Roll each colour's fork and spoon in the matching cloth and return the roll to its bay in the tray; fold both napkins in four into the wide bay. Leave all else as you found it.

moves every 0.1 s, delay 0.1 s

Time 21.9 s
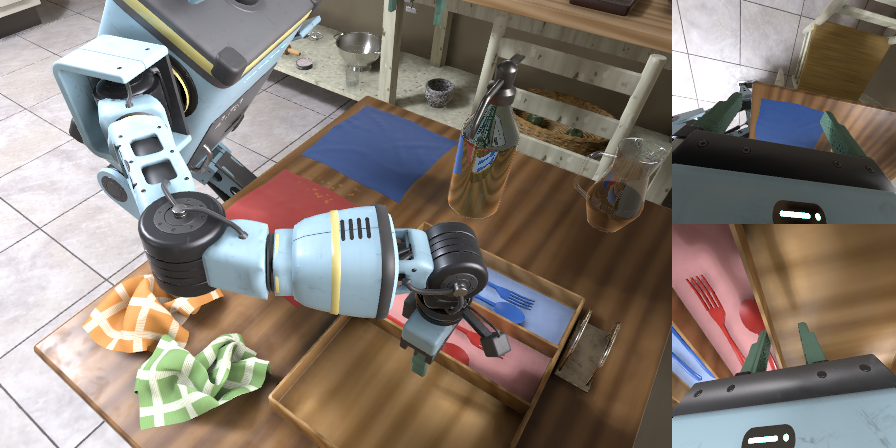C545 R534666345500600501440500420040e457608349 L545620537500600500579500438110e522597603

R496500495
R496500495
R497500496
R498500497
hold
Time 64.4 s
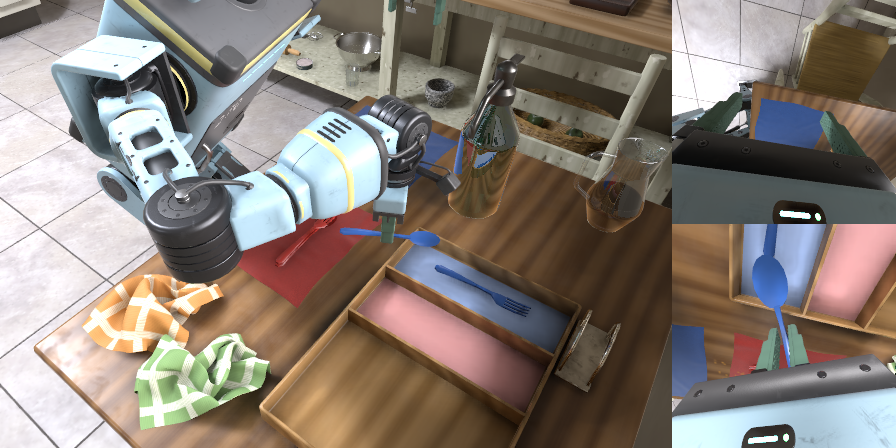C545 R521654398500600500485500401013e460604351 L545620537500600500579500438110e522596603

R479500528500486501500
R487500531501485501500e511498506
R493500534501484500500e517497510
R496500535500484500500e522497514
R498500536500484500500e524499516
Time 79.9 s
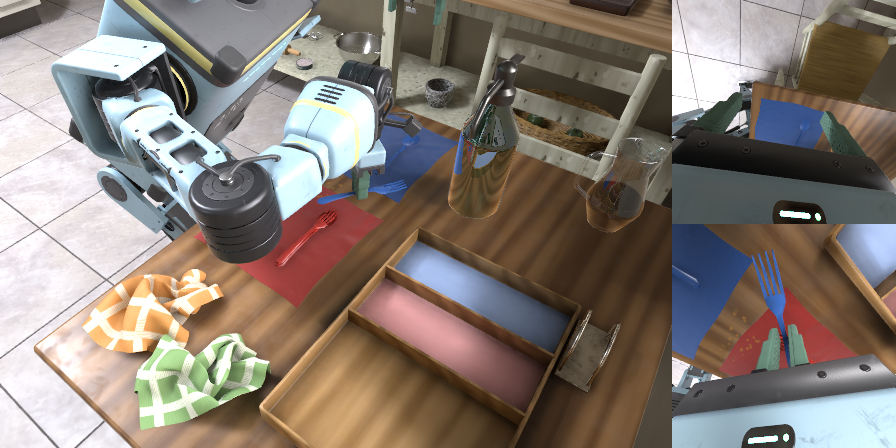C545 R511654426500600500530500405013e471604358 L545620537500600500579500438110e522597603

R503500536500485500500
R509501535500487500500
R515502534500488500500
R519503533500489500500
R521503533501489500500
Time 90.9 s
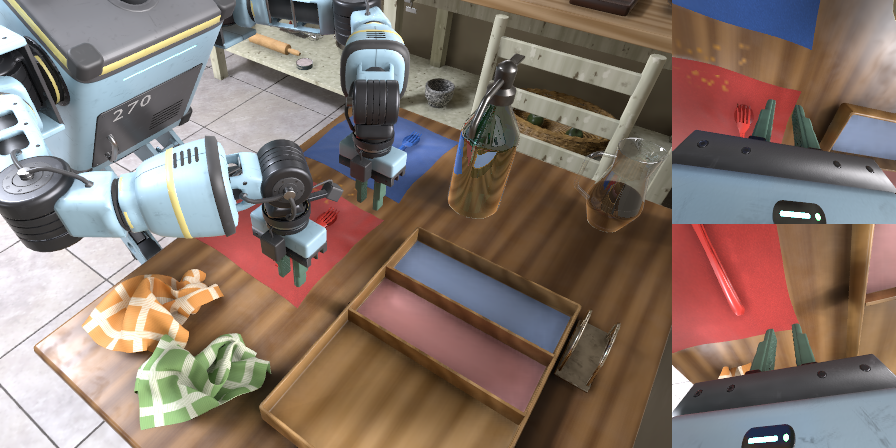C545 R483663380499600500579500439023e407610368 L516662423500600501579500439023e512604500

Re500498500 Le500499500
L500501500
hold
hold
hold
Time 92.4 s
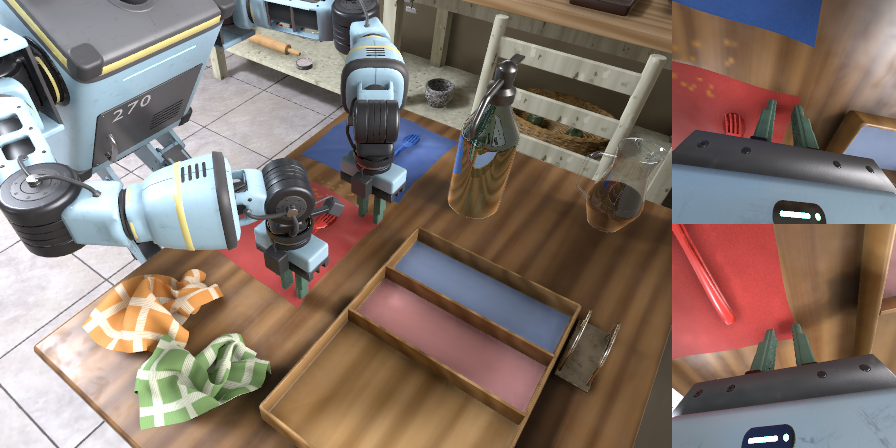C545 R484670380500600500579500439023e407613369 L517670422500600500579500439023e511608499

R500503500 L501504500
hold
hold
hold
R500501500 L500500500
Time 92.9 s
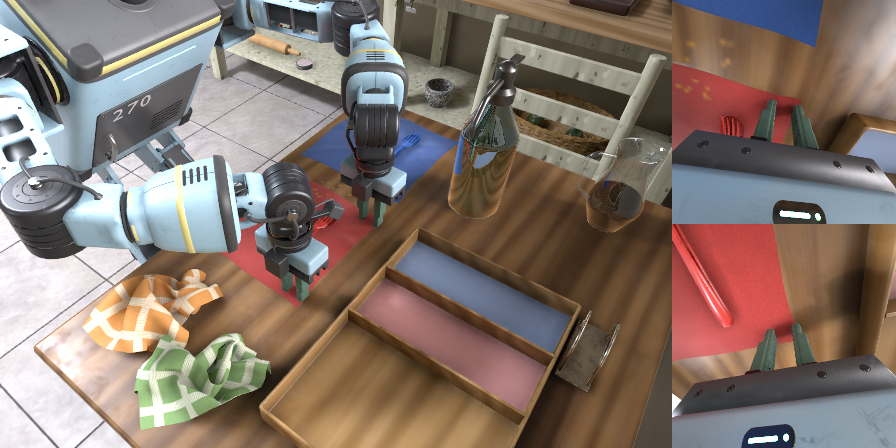C545 R483671380500600500579500439023e407614369 L517671422500600500579500439023e511609499

R500502500 L500502500
R500503500 L500503500
R500503500 L500503500
R500503500 L500503500
R500504500
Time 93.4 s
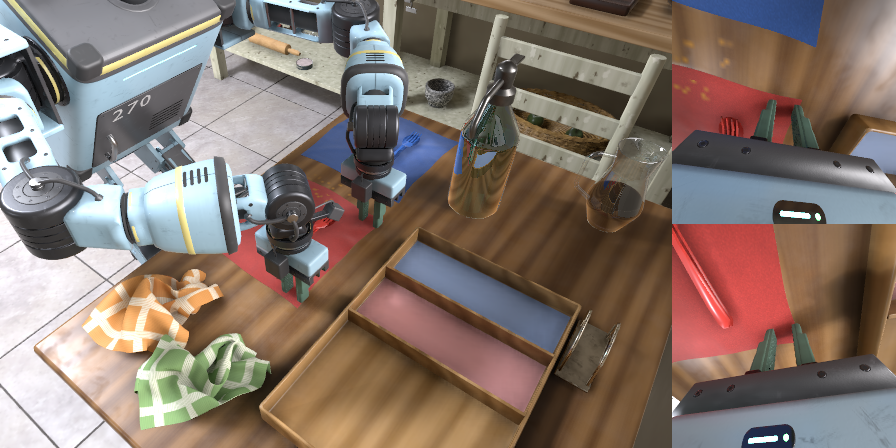C545 R484672380500600500579500439023e407614369 L517672422500600500579500439023e511609499

hold
hold
R500503500 L500504500
hold
R500503500500500500496 L500503500500500501496
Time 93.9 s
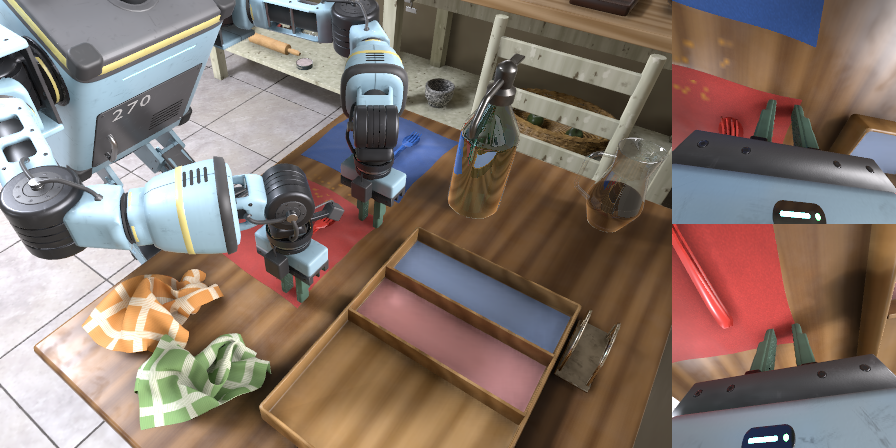C545 R484672380500600500579500439023e407614369 L517672422500600500579500439023e511609499

R500504500
hold
R500503500
R500503500500500500496 L500504500500500500496
hold
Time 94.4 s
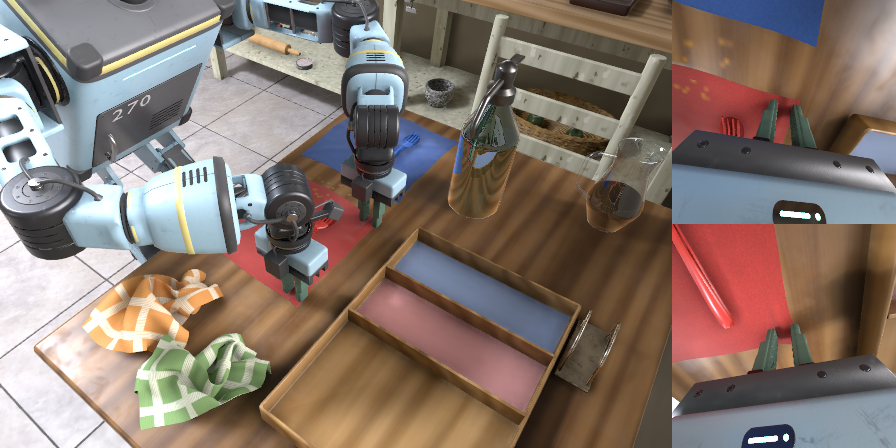C545 R484672380500600500579500439016e407614369 L517672422500600500579500439015e511609499

L500503501
R500504500
R500504500500500501496 L500503500501500500496
hold
R500503499
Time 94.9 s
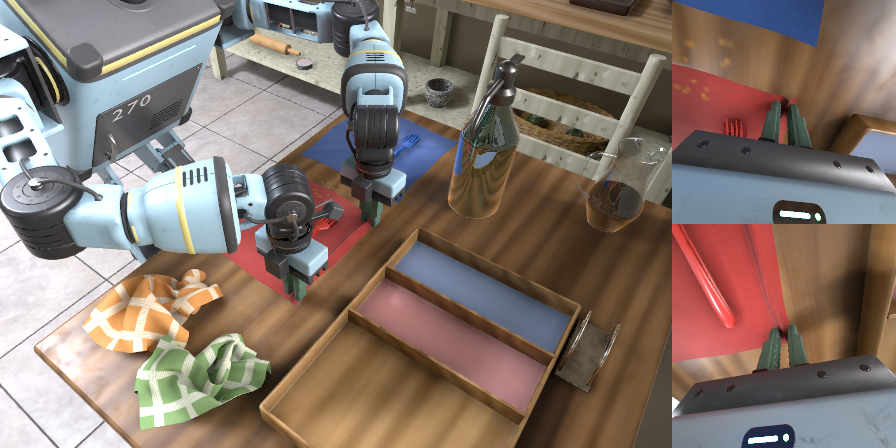C545 R484672380500600500579500439012e407614369 L517672422500600500579500439011e511609499

L500504500
R500503500500500500497 L500504500500500500497
L500503500
R500504500
hold
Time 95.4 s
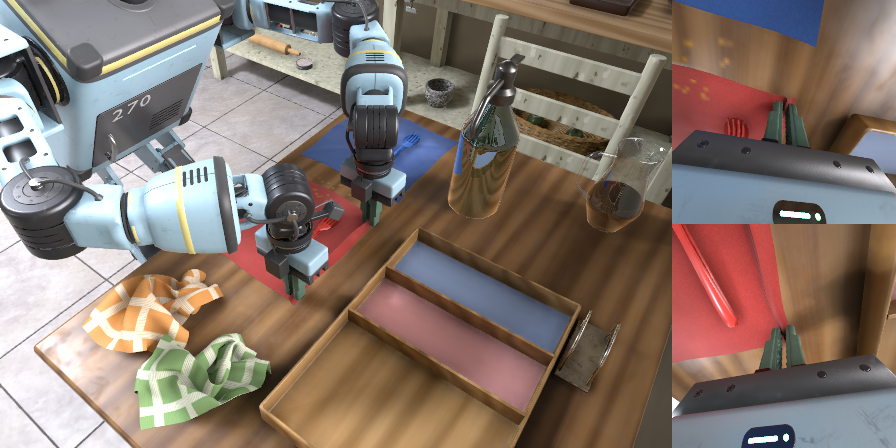C545 R484672380500600499579500439008e407614369 L517672422500600500579500439006e511609499

R500504500501500500497 L500503501500500501497
hold
R500503500500500501505 L500504500500500500505
hold
R500503499500500500495 L500503500501500500495
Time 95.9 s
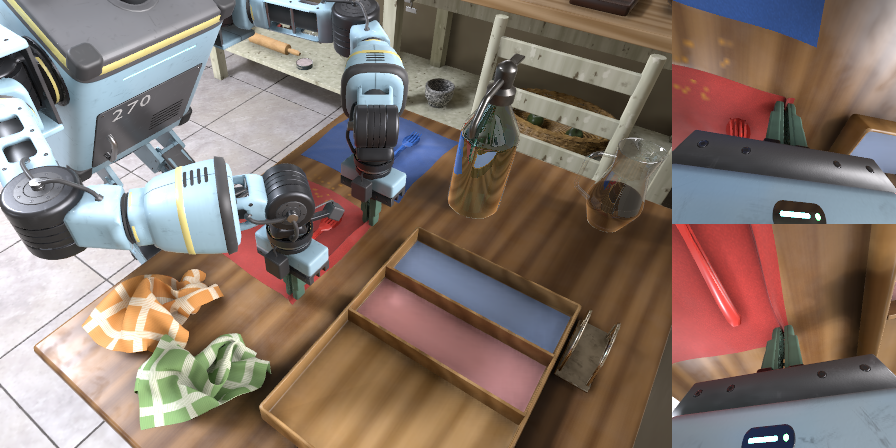C545 R484672380500600500579500439004e407614369 L517672422500600499579499439004e511609499

R500504499
hold
hold
L500504500
R499503500
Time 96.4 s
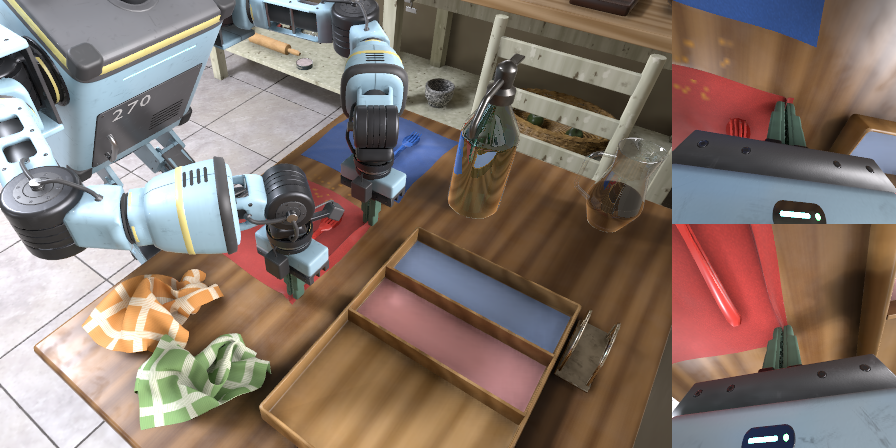C545 R484672380500600500579500439002e407614369 L517672422500600500579500439002e511609499

hold
hold
L499503501
R499501500500500500500 L499501501499500500500
R499499500499500499500 L498499502499501499500
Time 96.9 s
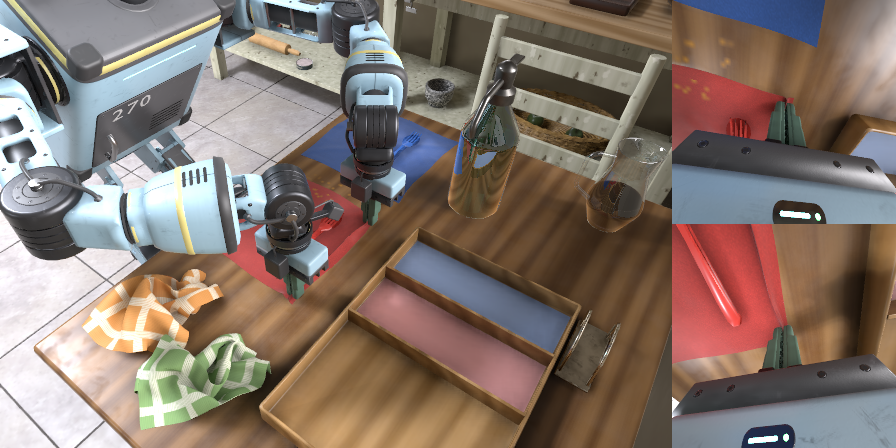C545 R484672380500600500579500439002e407614369 L516672422500600500579500439002e511609499

R498496501498500498500 L497496502499501498500
R497492502498500498500 L496493503498500497500
R496490503497500497500 L496491504497500497500
R495491504496500496500 L495491505496500496500
R494492504496500495500 L494492505496500495500
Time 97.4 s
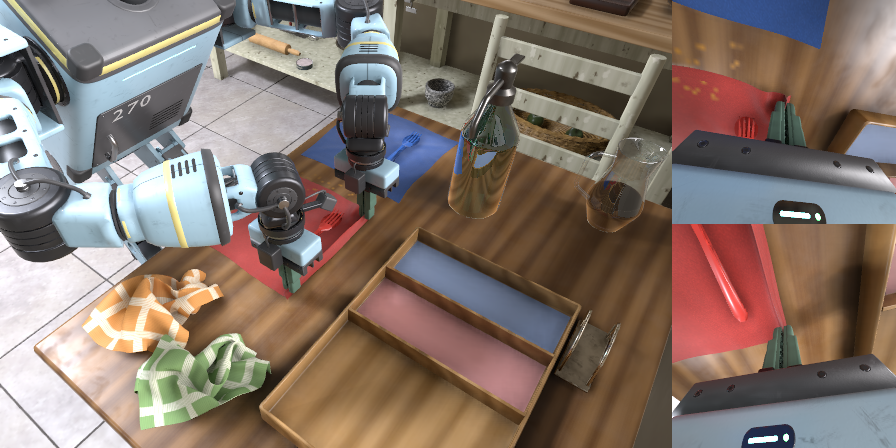C545 R482668381505600495579493439002e405613367 L515669424505600496579493439002e513607503

R493492505496500494500 L494492505496500494500
R493493505496500494500 L493492505496500494500
R493494506496500495500 L492494506496500494500
R493495506495500494500 L492495506495500494500
R492497506495500494500 L493496506495500494500
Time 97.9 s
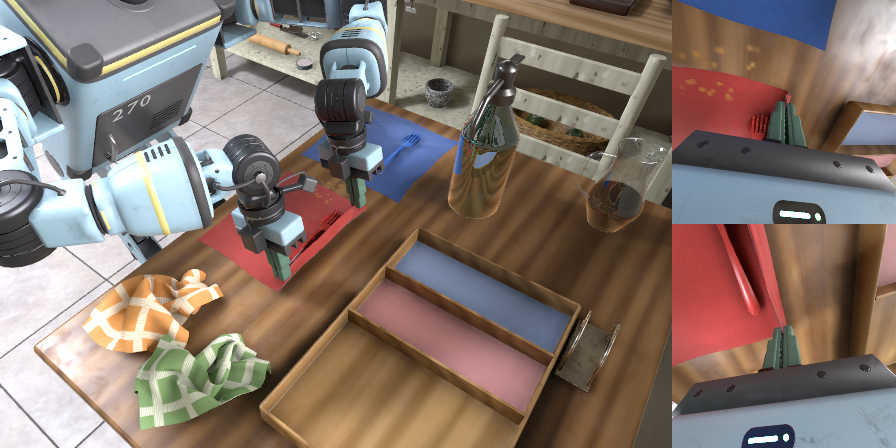C545 R478664384516598487577480440002e398611363 L511665427517598488577479440002e515604509

R492498506495500494500 L492498506495500494500
R492499506495500494500 L491499506495500494500
R492499507495500493500e489497495 L491499507495500493500
R491500507495500493500 L492500507495500493500
R491501507494499493500 L492501506495500493500
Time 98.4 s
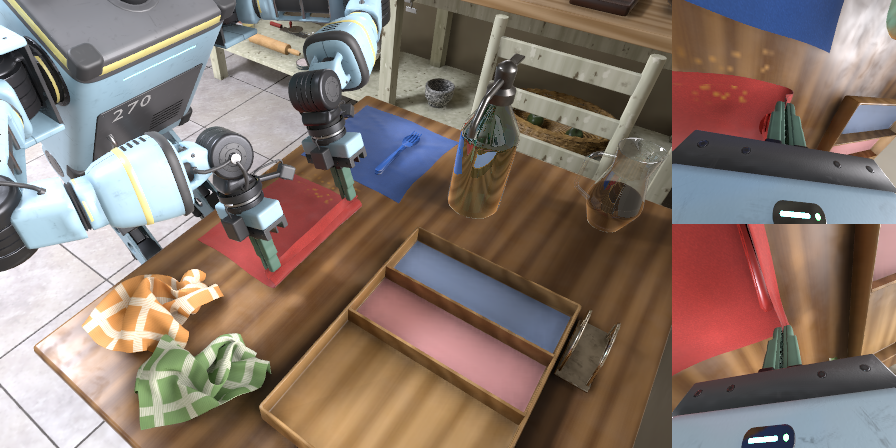C545 R473663388528593478574464443002e392610360 L506664431528593478574464443002e517602514

R492503506494500493500 L492502505494500493500
R493504506494500493500 L492503506494500492500e501498504
R493504506494500492500 L493505506494500492500
R493505506494500492500 L493505505494500492500
R493507505494500493500 L493506505495500493500
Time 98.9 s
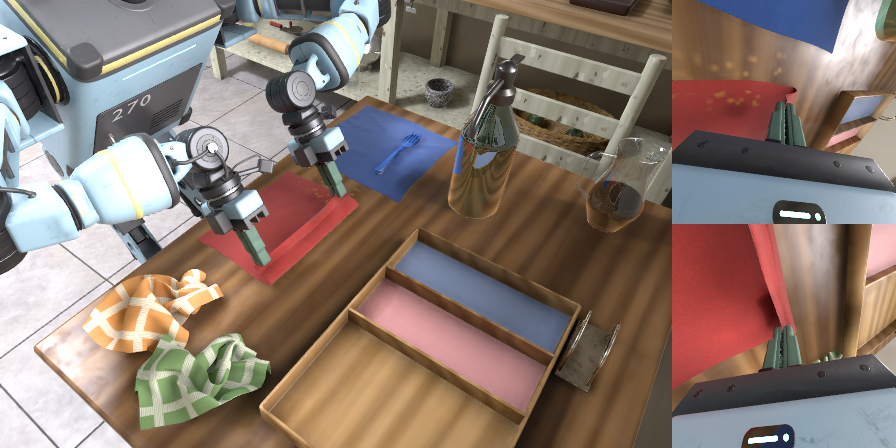C545 R469665391541585468567448448002e388612359 L502665434541585468567448448002e517602517

R494506504495500494500 L494506505495500494500
R495505504496500495500 L495506504496500495500
R496504504497500496500 L496504503497500495500
R497503502498500497500 L497503502498500497500
R498502501498500498500 L498502501498500498500
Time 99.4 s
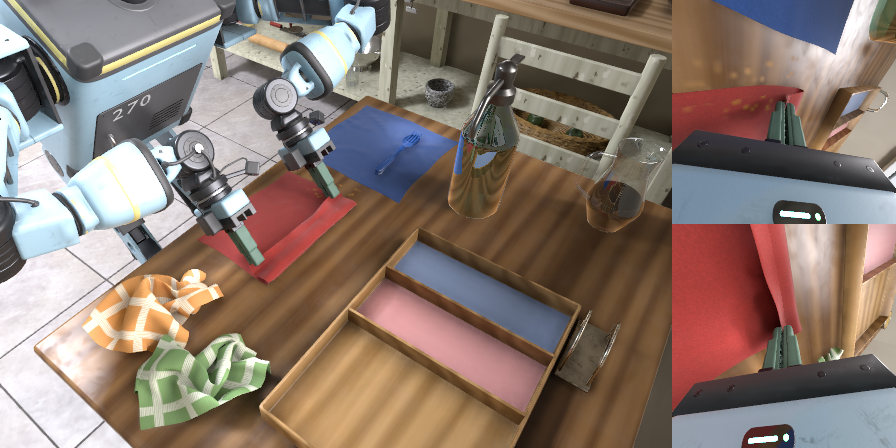C545 R466668394550578461561437452002e387616358 L499668436550578461561437452002e517605516

hold
hold
hold
hold
hold
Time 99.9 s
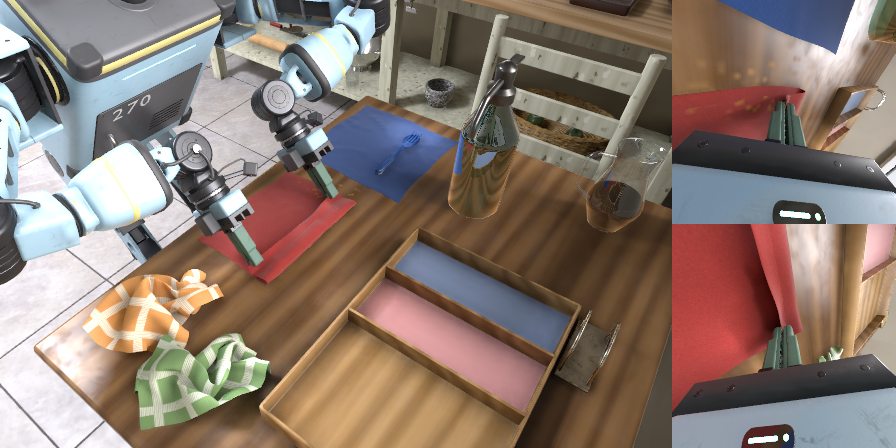C545 R466668394550577460561436453002e387617358 L498668436551577461560436453002e517606516

hold
hold
hold
hold
hold
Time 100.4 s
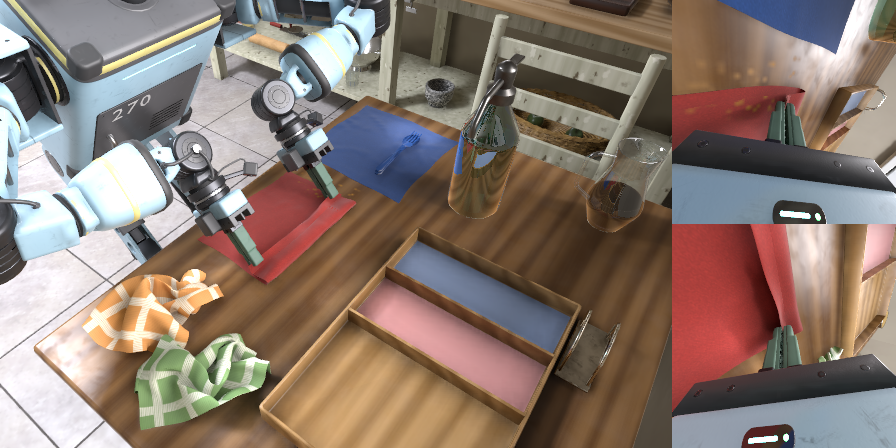C545 R466668394550577460561436453002e387617358 L498668436551577461560436453002e517606516

hold
hold
hold
hold
hold
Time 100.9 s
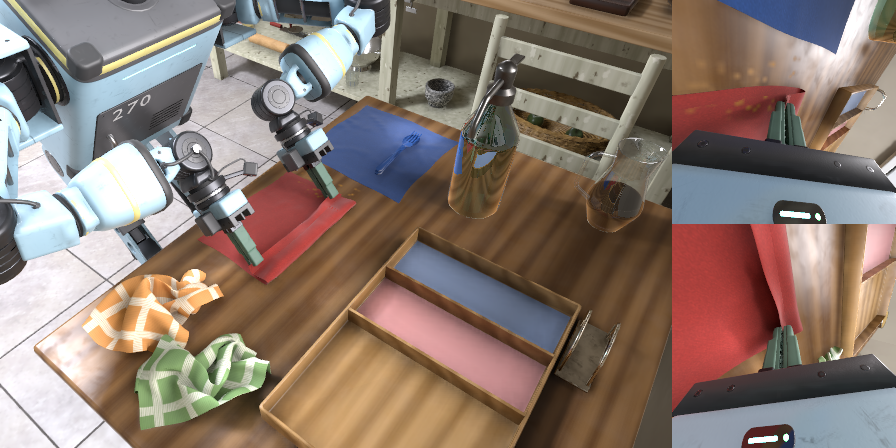C545 R466668394550577460561436453002e387617358 L498668436551577461561436453002e517606516

hold
hold
hold
hold
hold
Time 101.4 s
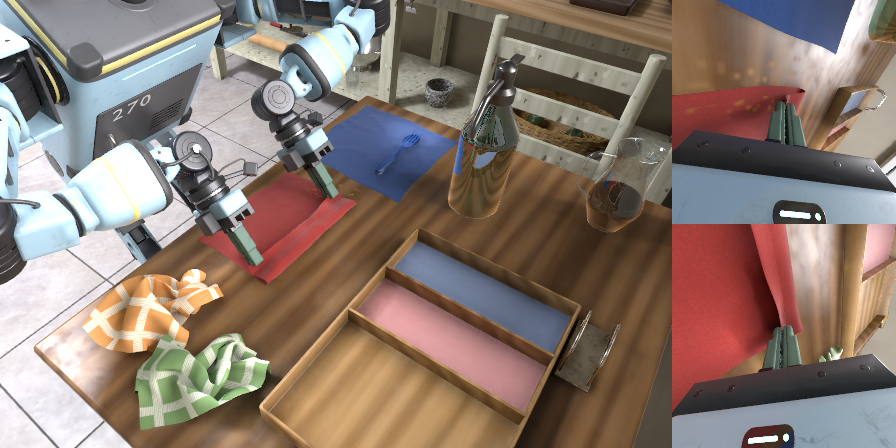C545 R466668394550577460561436453002e387617358 L498668436551577461561436453002e517606516

hold
hold
hold
hold
hold
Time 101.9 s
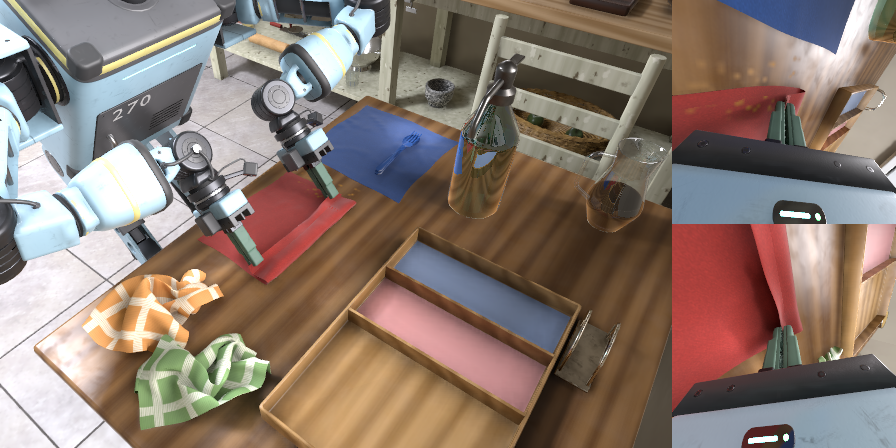C545 R466668394550577460561436453002e387617358 L498668436551577461561436453002e517606516

R500500500500500500514 L500500500500500500514
hold
hold
hold
hold
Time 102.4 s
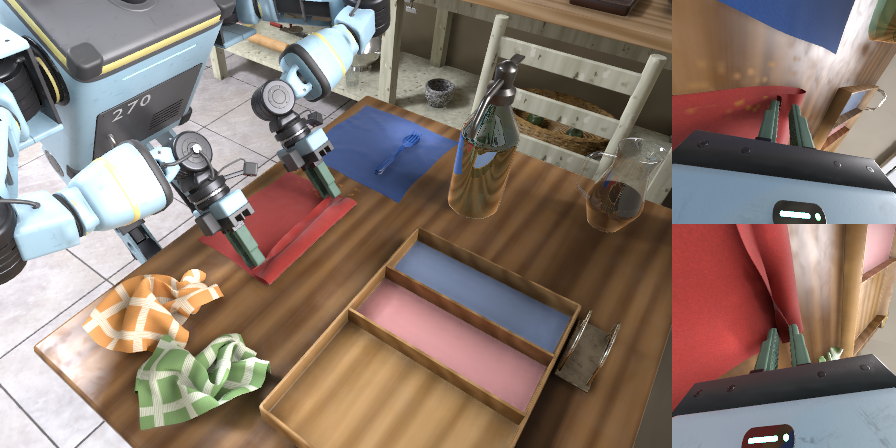C545 R466668394550577460561436453016e387617358 L498668436551577461561436453016e517606516

hold
hold
hold
hold
hold
